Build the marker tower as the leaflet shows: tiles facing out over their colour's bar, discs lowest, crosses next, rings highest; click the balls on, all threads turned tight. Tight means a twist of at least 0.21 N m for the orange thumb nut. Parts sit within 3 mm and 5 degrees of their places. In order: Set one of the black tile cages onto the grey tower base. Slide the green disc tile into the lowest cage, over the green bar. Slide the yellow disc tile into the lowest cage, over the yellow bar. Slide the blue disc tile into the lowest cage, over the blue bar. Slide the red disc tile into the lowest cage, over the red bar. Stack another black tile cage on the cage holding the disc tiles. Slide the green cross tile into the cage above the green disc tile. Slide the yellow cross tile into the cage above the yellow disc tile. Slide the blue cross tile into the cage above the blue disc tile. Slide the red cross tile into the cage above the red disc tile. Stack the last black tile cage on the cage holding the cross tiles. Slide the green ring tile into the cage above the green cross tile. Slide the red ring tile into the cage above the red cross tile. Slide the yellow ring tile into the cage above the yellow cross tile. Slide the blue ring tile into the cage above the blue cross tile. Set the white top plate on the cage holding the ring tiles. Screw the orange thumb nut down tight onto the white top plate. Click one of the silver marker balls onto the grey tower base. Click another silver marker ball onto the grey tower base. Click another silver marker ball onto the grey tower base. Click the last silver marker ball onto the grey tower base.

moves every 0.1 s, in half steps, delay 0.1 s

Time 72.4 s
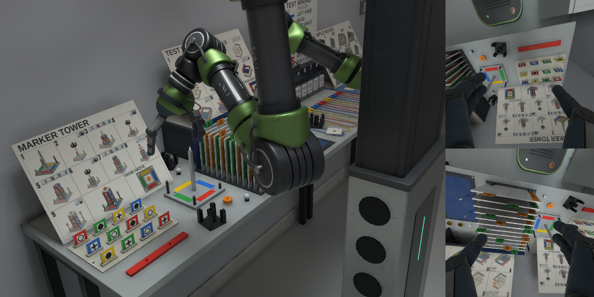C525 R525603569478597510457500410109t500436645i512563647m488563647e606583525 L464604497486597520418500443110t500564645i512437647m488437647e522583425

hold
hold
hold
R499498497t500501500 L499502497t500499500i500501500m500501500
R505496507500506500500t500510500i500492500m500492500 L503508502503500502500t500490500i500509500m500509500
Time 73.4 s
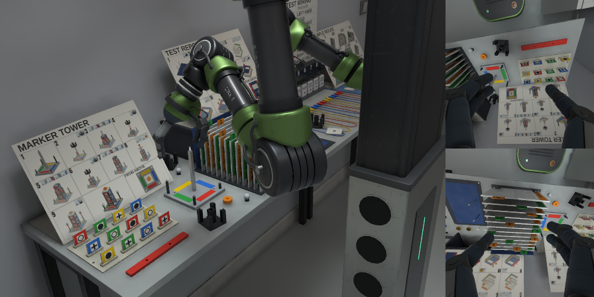C525 R533603579480597510447498415080t500452645i512549647m488549647e603584520 L468612502482595524418499442079t500548645i512452647m488452647e520582420

R599504612501530498500t500512500i500488500m500488500 L545616546512496507500t500488500i500512500m500512500
R604506612504530498500t500505500i500489500m500489500 L545618546512498507500t500497500i500503500m500503500
R607510612505528499500t500505500i500495500m500495500 L543620545512498507500t500485498i500512499m500512499
R608512610507528500500t500501500i500499500m500499500 L540620543512498507500t500496500i500505500m500505500
R609514608508528502500t500508499i500496499m500496499 L535612536512498507500t500486497i500511498m500511498
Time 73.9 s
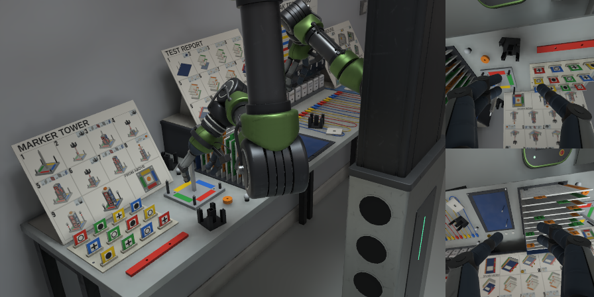C525 R554604604483597515430499429054t500464646i512535647m488535647e591585516 L477638512475592532420499440050t500533645i512466646m488466646e513583420

R609514604508528502500t500501500i500497500m500497500 L528598528510498506500t500502501i500500501m500500501
R605514595508528502500t500506499i500494499m500494499 L520574518
R595514584510526503500t500498500i500499500m500499500 L511550509506498501500i500497501m500497501
R572514560510522503500 L505526503
R548510537508518502500
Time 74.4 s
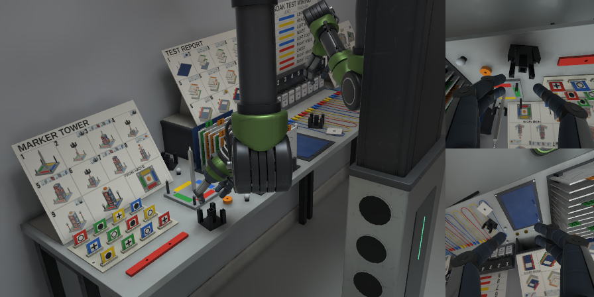C525 R577607625484596523417499445046t500468645i512531646m488531646e583586524 L482656518471588537421500439046t500532646i512469647m488469647e510584425

R523506516 Lt500501500
Ri500501500m500501500
R503500499
hold
hold
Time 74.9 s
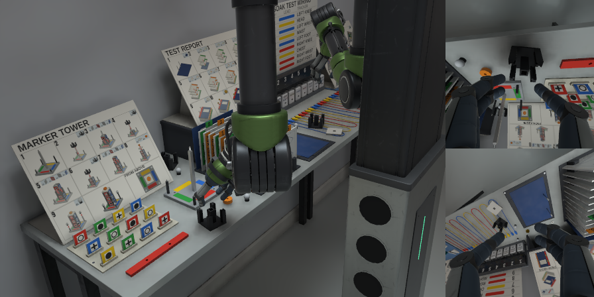C525 R581609629485595527414500450049t500466645i512533646m488533646e583587525 L482656518471588537421501438048t500533646i512468647m488468647e510584425

hold
R501498498
hold
R502496497
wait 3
L502510497
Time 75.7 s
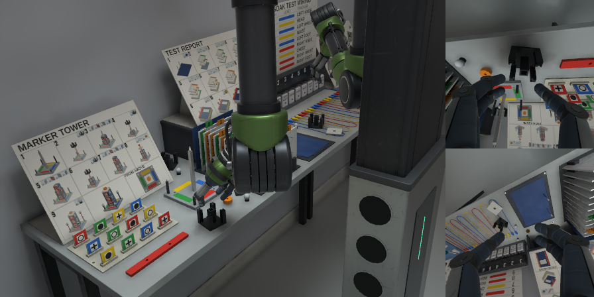C525 R581608628485595527414500450049t500466645i512533646m488533646e583586525 L482656518471588537421500438048t500533646i512468647m488468647e510584425

L504524498
L504544498499500502500
L501554498
L502550497
L501536498
